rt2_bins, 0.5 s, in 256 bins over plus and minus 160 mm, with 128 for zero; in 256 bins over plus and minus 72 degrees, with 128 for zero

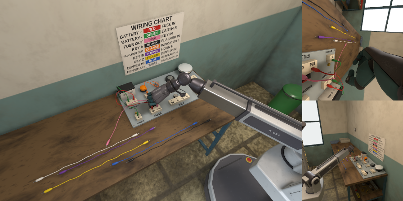R 622 575 177, 64 43 -64, -56 83 0, 4, tips 17 31 104, 18 64 105, 6 36 87, -9 31 78, -18 33 70. Base. Camera 83 772 841, 61 -23 -76, -39 -92 -3

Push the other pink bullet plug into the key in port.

0 128 130 127 128 128 128 244 128 128 128 128 128 128 128 128 128 128 128 128 128 128 128 122 218 128
